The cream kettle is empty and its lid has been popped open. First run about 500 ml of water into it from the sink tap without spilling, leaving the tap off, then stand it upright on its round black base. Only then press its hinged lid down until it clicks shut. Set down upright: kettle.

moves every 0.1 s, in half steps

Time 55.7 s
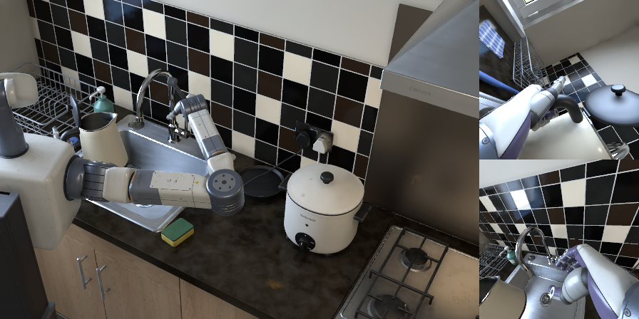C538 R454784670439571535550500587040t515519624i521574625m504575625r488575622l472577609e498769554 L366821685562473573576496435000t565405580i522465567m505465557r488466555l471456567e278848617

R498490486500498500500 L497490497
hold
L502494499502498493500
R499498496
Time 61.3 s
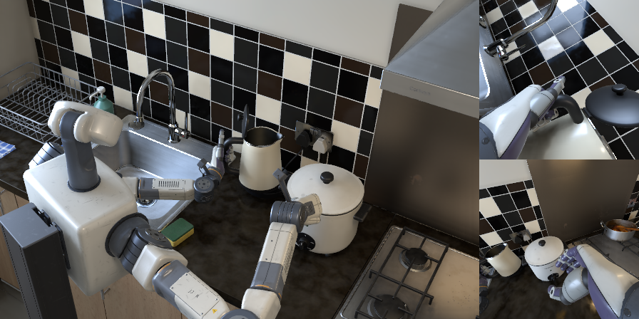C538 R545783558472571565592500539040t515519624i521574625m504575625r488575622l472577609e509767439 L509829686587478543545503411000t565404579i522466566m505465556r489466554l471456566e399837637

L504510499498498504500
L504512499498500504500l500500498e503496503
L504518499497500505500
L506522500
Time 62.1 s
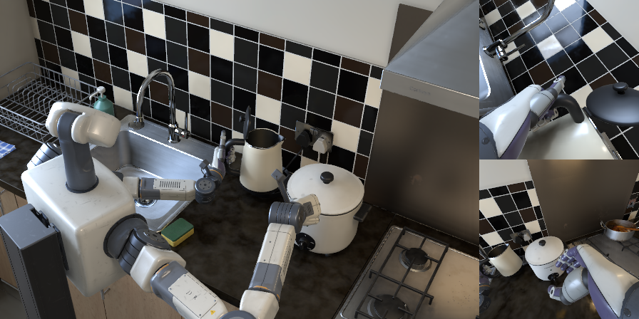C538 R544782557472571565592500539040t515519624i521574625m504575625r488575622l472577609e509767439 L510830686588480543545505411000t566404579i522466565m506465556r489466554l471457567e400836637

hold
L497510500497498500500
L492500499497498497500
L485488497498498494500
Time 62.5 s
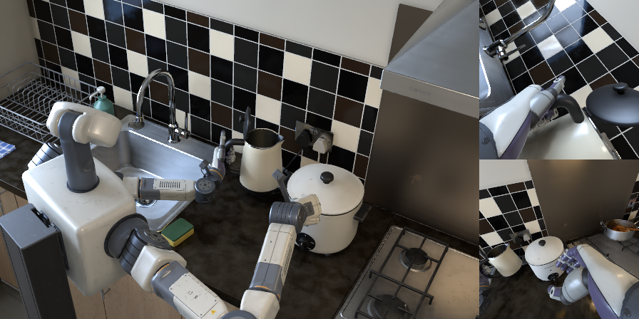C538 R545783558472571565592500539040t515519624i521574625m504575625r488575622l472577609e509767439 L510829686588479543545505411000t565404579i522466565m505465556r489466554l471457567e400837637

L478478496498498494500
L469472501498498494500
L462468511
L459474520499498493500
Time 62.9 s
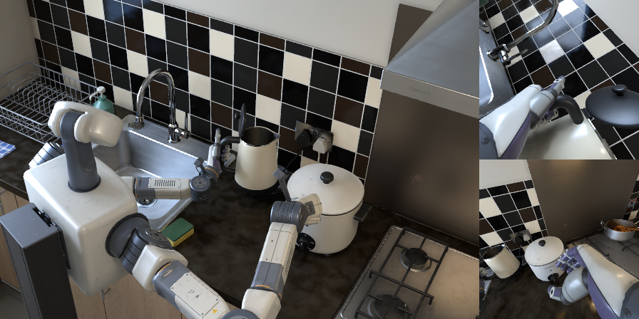C538 R545783558472571565592500539040t515519624i521574625m504575625r488575622l472577609e509767439 L504827687587479544546503411000t565404579i521466566m505465556r489466554l471457566e394837638

L456482525500496494500e463492519
L454486526
L454484526499496496500
L454486526498496494500
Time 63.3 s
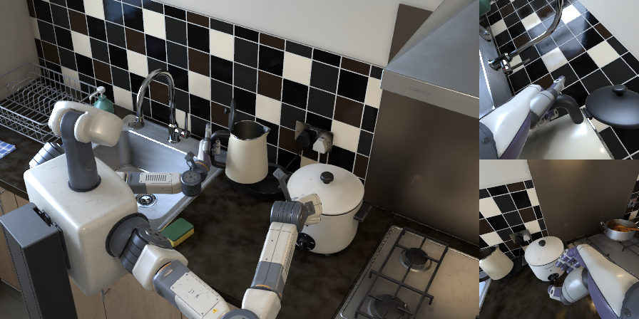C538 R545783558472571565592500539040t515519624i521574625m504575625r488575622l472577609e509767439 L495825692586479546548504412000t565404579i521466566m505465556r489466554l471457566e386836641

L457488524499496493500
L464490520
L473488515
L485490507
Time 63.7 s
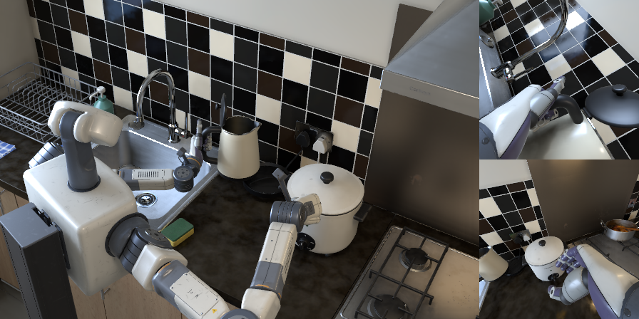C538 R545783558472571565592500539040t515519624i521574625m504575625r488575622l472577609e509767439 L489824697585478548550504413000t565404579i521466566m505465556r489466554l471457566e380835643

hold
hold
L499492496
hold
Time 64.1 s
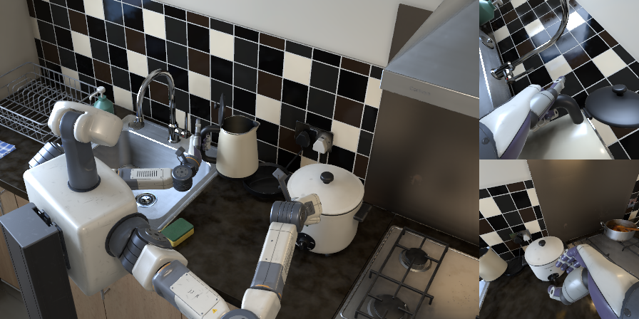C538 R545783558472571565592500539040t515519624i521574625m504575625r488575622l472577609e509767439 L488824697585478548550504413000t565404579i521466566m505465556r489466554l471457566e380835643

hold
hold
L499490496
L498490494
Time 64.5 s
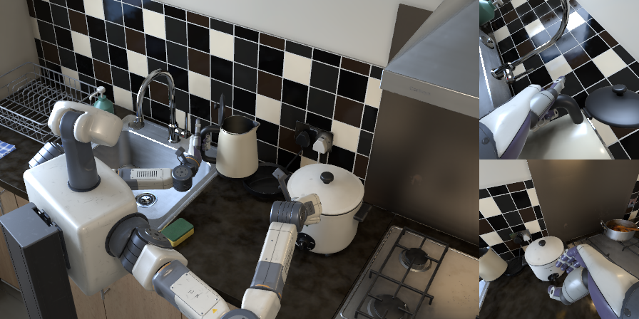C538 R545783558472571565592500539040t515519624i521574625m504575625r488575622l472577609e509767439 L487824697585478548550504413000t565404579i521466566m505465556r489466554l471457566e380835643

hold
L497492497
hold
hold
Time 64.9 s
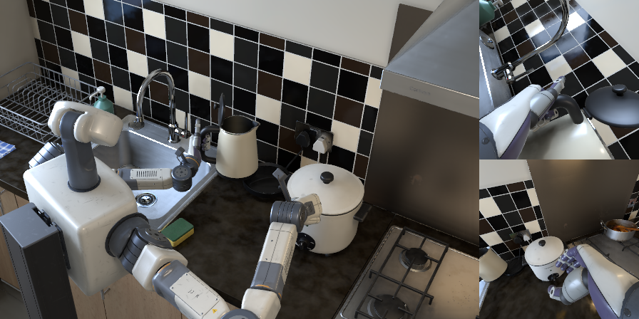C538 R545783558472571565592500539040t515519624i521574625m504575625r488575622l472577609e509767439 L487824697585478548550504413000t565404579i521466566m505465556r489466554l471457566e380835643

B501498505
B503492518
B505484535
B506477550
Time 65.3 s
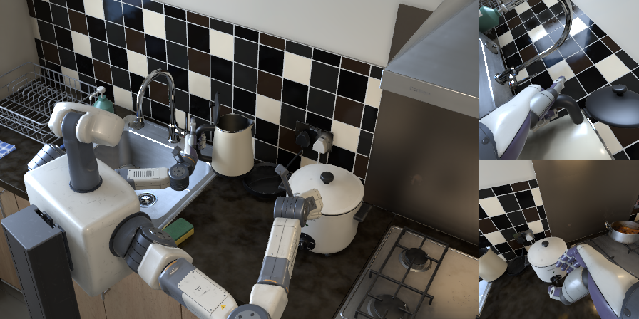C538 R546782564469571563590500544040t515519624i521574625m504575625r488575622l472577609e517767444 L481824700582478552554504416000t565404579i521466566m505465556r489466554l471457566e377835640

B506472559
B506471561
B504473555
B502478545
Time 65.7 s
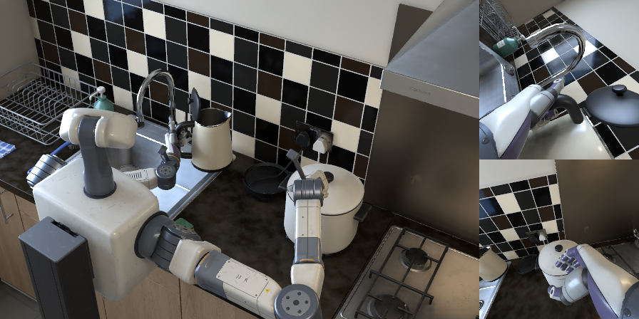C538 R550783582458571557580501560040t515519624i521574625m504575625r488575622l472577609e542767458 L461824704572478566568504427000t565404579i521466566m505465556r489466554l471457566e368835627

B501487529
hold
hold
hold
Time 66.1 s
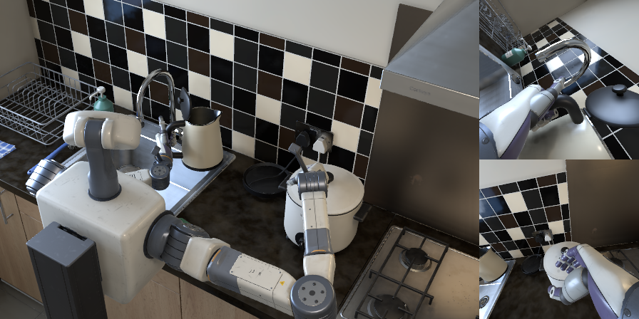C538 R549783587455571554577500564040t515519624i521574625m504575625r488575622l472577609e548767463 L454824705568478570572504431000t565404579i521466566m505465556r489466554l471457566e366835623

hold
hold
hold
hold
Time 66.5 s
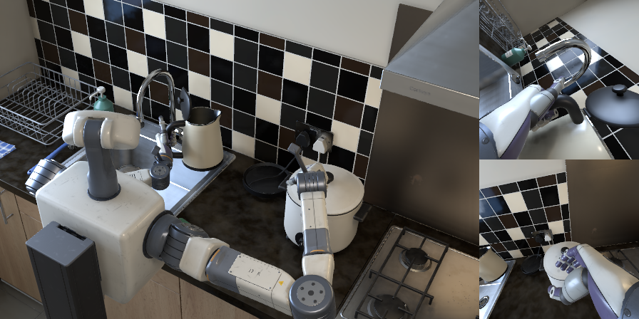C538 R549783587455571555577500563040t515519624i521574625m504575625r488575622l472577609e547767463 L455824705568478570572504431000t565404579i521466566m505465556r489466554l471457566e366835623

hold
R496498498t500501500m500499500r500498500l500498500
R492502509498498494500t500502500r500496500l500496500
R484508527495494488500t501509499i500496500m500498500
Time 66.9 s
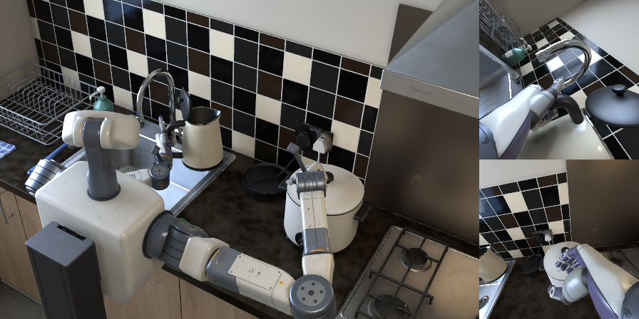C538 R548783588456572554577500564039t515520624i521574625m504574625r488573622l472575609e548768464 L454824705568478570572504431000t565404579i521466566m505465556r489466554l471457566e366835623

R474516549493488480500t500502500i501500500m500499500
R465520570491484474500t500509498i500496499m500497499
R459522581489484469500t499499500i500498500m500497500
R455524586490484467500t500505499i500497500m500498500 L499494498
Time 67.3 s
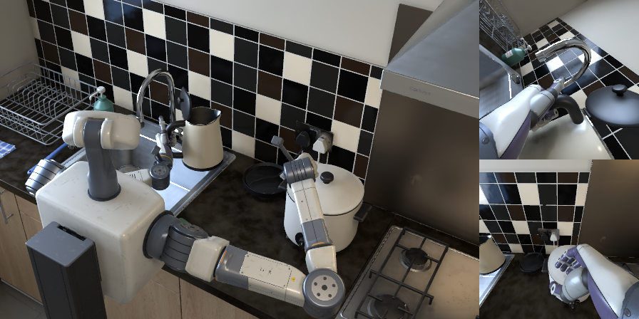C538 R544787599462580546571493570029t515527623i521571624m504572625r488571622l472573609e557783485 L455824705568478570572504431000t565404579i521466566m505465556r489466554l471457566e366835623

R453524586490482467500t501511497i500494499m500497499
R451524584490482467500t500497501i500500501m500499500
R453524583490482467500m500500501
R454526585490482467500i500503501m500501501
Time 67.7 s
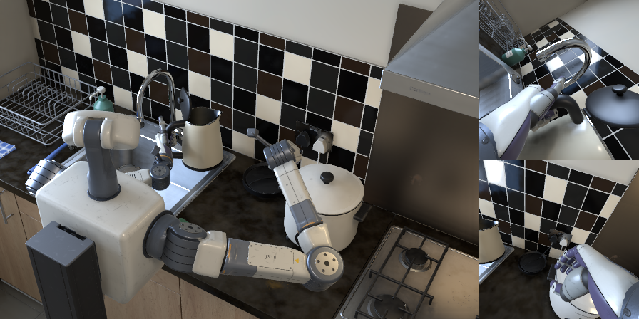C538 R535792616476590536559484579024t515530623i521569625m504570625r488571622l472573609e558791512 L454824705568478570572504431000t565404579i521466566m505465556r489466554l471457566e366835623

R454528585488482465500
R455530586488482465500
R460536588490482467500
R465542585490482467500
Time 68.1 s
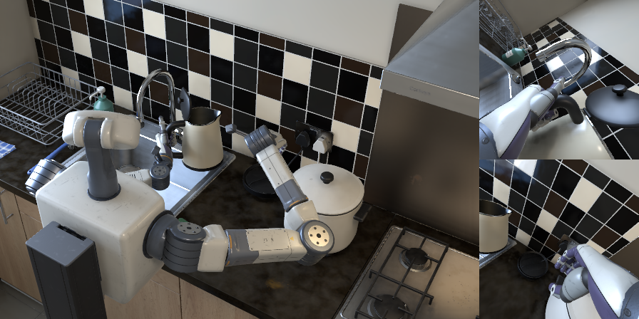C538 R527800637497597525542479588031t515524624i521570625m504570625r488571622l472573609e554792534 L454824705568478570572504431000t565404579i521466566m505465556r489466554l471457566e366835623

R476550582491484468500
R484554577492486472500
R492558570493488477500
R498560565495488478500
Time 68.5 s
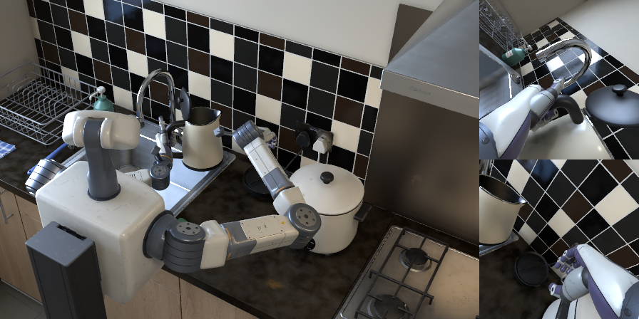C538 R523811653514597518528478594031t515524624i521570625m504570625r488571622l472573609e547792549 L454824705568478570572504431000t565404579i521466566m505465556r489466554l471457566e366835623

R504564563495488478500
R508566559496488480500
R511568559494490481500
R513570558496490483500e467506539
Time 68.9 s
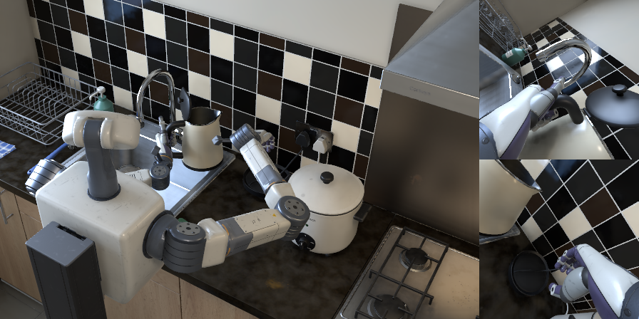C538 R525824666527595515517480596031t515524624i521570625m504570625r488571622l472573609e540794558 L454824705568478570572504431000t565404579i521466566m505465556r489466554l471457566e366835623

R513570558496490483500e467492542
R514570556496490483500e465478546
R514568554496492483500e460476548
R515564551497492484500e452486549
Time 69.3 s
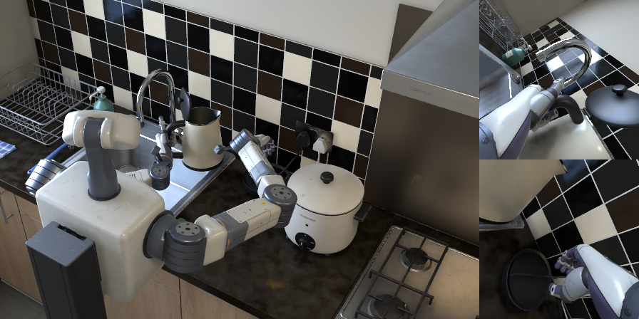C538 R528838678538592513508483598031t515524624i521570625m504570625r488571622l472573609e533791568 L454824705568478570572504431000t565404579i521466566m505465556r489466554l471457566e366835623

R511550541498494489500e456492541
R508536528498496491500e464496529
R505516512e480496517
R503504500502498499500e497496503
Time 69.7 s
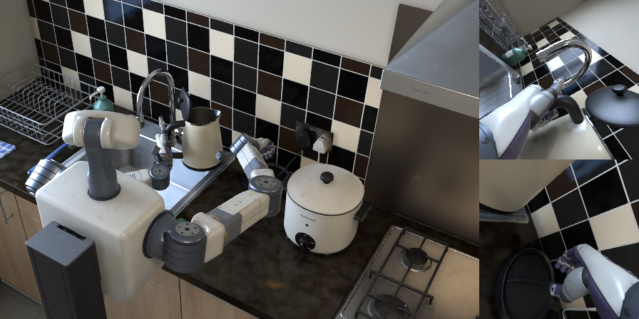C538 R530847685544589512504485599031t515524624i521570625m504570625r488571622l472573609e525790575 L454825705568478570572504431000t565404579i521466566m505465556r489466554l471457566e366836623

hold
hold
hold
R499498498
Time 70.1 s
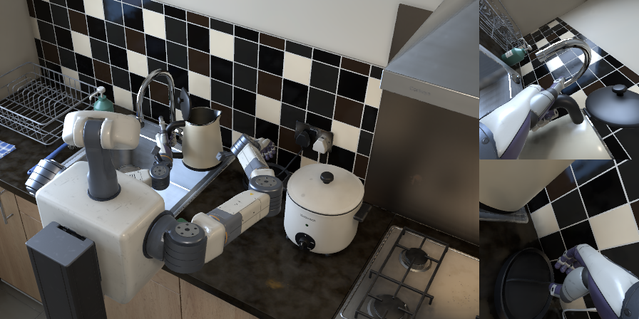C538 R530847685543589513503484599031t515524624i521570625m504570625r488571622l472573609e526789575 L454824705568478570572504431000t565404579i521466566m505465556r489466554l471457566e366835623

R499500498t500501500r500497500l500497500
R500512497t500505499i500497499m500498499
R505528496t500502500i500497500m500497500
R507540496t500504500i500498500m500499500
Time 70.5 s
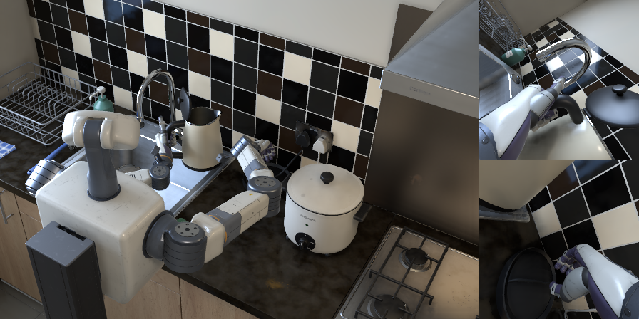C538 R530849685543589513503484599027t515526624i521569625m504569625r488568622l472571609e525791575 L454824705568478570572504431000t565404579i521466566m505465556r489466554l471457566e366835623

R509546498t501507499i500497500m500499500
R507546499t500501500i500499500
R507542499t500497500m500499500
R506532498i500501500
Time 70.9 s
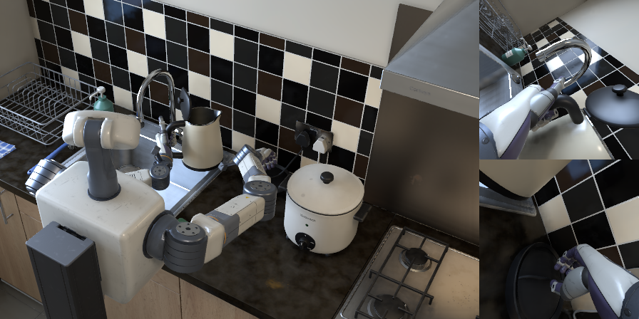C538 R532859685543589513503484599023t515529624i521566625m504568625r488568622l472570609e521796576 L454824705568478570572504431000t565404579i521466566m505465556r489466554l471457566e366835623

R506522498
R507516499
R507516499
hold
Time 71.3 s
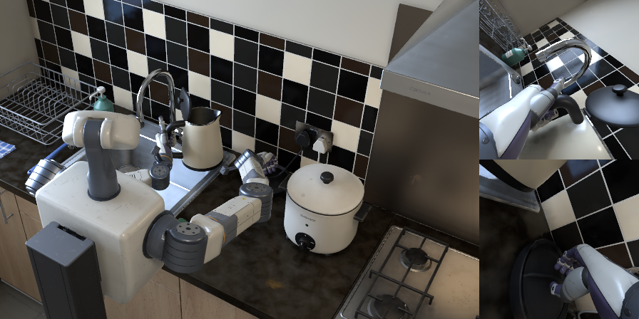C538 R534863686543589513503484599026t515526624i521567625m504567625r488568622l472570609e519798577 L454824705568478570572504431000t565404579i521466566m505465556r489466554l471457566e366835623

R505508496500502500500
Rt501503501i500496500m500495500r500495500l500495500
hold
Ri500496500m500495500r500494500l500495500
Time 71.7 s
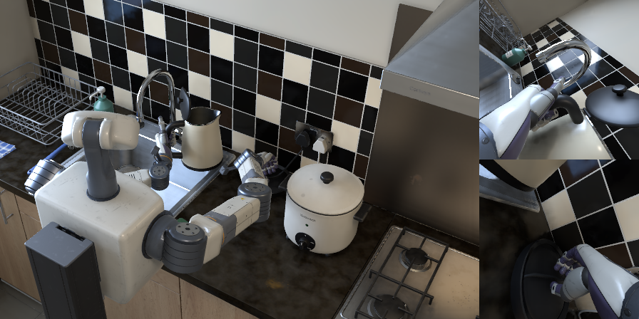C538 R533863686543589512504485599021t514527624i521564625m504564625r488564622l472567609e518798577 L454824704568478570572504431000t565404579i521466566m505465556r489466554l471457566e366835623

Rt501505500i500496500m500495500r500494500l500495500
Rt501506500i500496500m500495500r500494500l500495500
Rt501506500i500496500m500495500r500494500l500495500
Rt502507500i500495500m500495500r500494500l501495500
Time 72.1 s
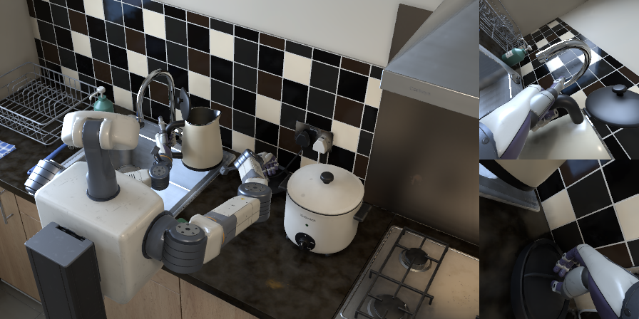C538 R534863686543589512504485599013t513531625i521560625m504558625r488557622l472561609e518798577 L454824704568478570572504431000t565404579i521466566m505465556r489466554l471457566e366835623

Rt502507499i500495500m500495500r500494500l501495500
Rt502508499i500495500m500495500l500495500
Rt502508499i500495500m500495500r500496500l500496500
Ri500495500m500495500r500495500l500495500
